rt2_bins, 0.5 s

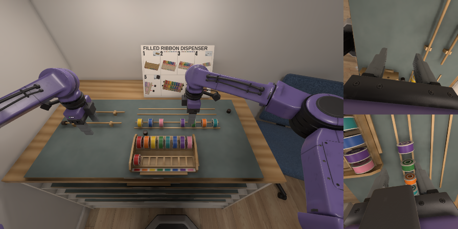R 548 -85 111, -1 0 -100, 100 0 -1, 57. L 467 323 145, 0 -1 -100, 100 0 0, 57. Base. Camera 129 0 593, 66 0 -75, 0 -100 0

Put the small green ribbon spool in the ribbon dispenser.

0 133 121 113 128 128 128 99 128 128 128 128 128 128 101 128 128 128
